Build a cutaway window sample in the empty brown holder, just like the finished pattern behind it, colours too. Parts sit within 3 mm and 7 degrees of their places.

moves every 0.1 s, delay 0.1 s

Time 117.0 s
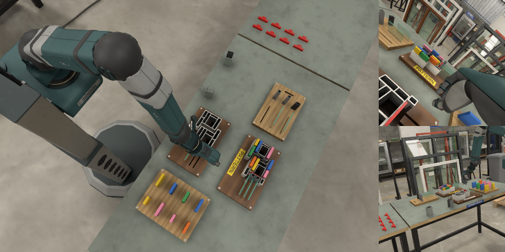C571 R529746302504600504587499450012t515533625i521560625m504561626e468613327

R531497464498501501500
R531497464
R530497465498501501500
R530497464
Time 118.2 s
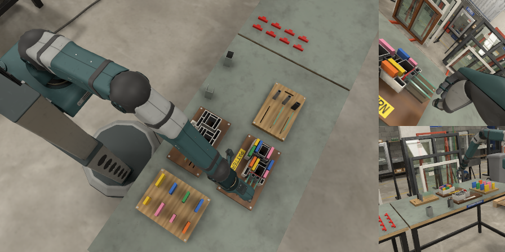C571 R555744271500600500586500448012t515533625i521560625m504561626e472633317

R500500500 B513500500
B523500500
B532500499
B541500499
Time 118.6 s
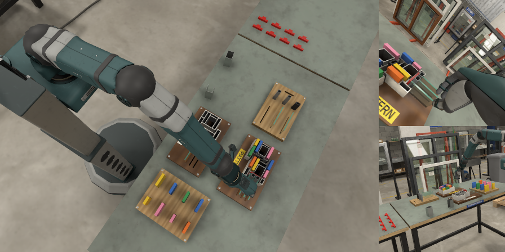C571 R559744277500600500586500448012t515533625i521560625m504561626e474633321

B548500499
B555500499
B560500498
B564500499
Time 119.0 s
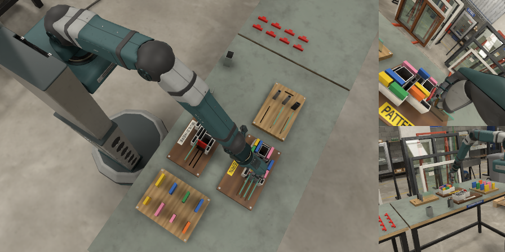C571 R572744298500600500585500448012t515533625i521560625m504561626e489633345

B566500499
B568500499
B568500498
B567500498
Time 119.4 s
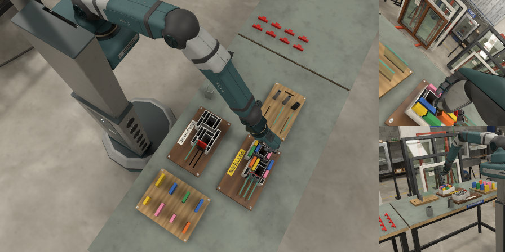C571 R586744320500600500585500448012t515533625i521560625m504561626e500633363

B564500499
B559500499
B554500499
B548500499
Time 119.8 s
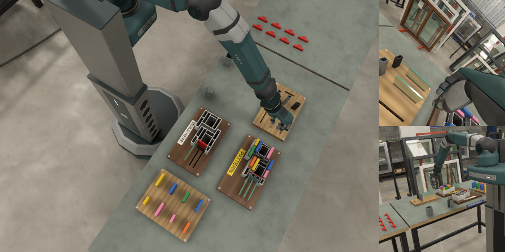C571 R600744342500600500585500447012t515533625i521560625m504561626e515633387

B541500499
B532500499
B523500500
B513500500
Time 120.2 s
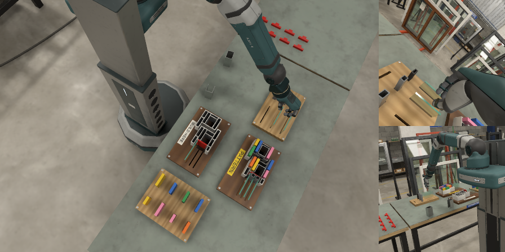C571 R609744356500600500585500447012t515533625i521560625m504561626e524633402

hold
hold
hold
hold
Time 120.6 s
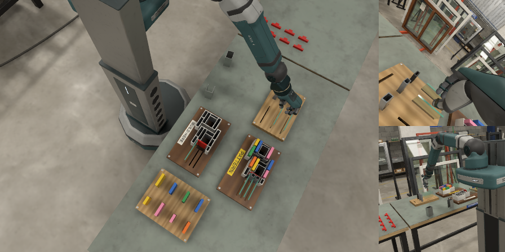C571 R609744357500600500585500447012t515533625i521560625m504561626e526633405

hold
hold
hold
R500513501t500495499i500504500m500504499
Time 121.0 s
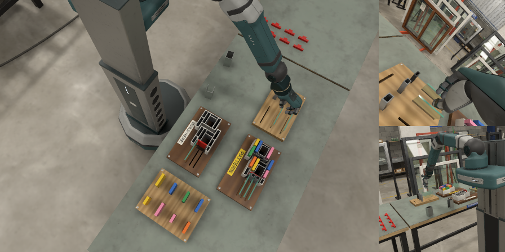C571 R609744358500600500585500447012t515533625i521560625m504561626e526633405

R500526502m500504499
R500528501t500496500m500503500
R500522500
R500516500
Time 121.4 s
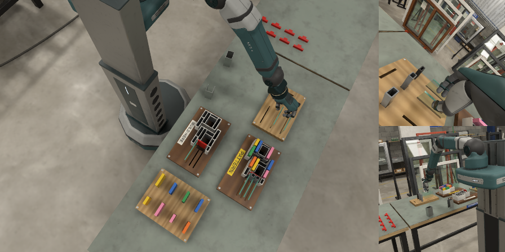C571 R610753358500600500585500447021t515529624i521564625m504565625e527640404

R500512501
R500507501
hold
hold
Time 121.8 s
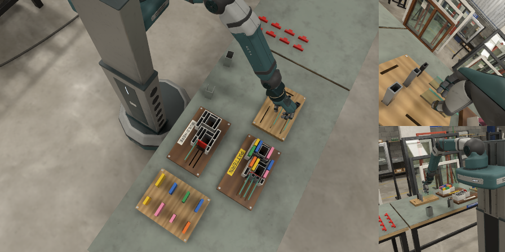C571 R610758358500600500585500447021t515529625i521564625m504565625e528645404

Rt500506500i500496500m501495500
hold
Rt500506500i500495500m500495500
Rt500505500i500495500m500495500
Rt500505500i500495500m500495500
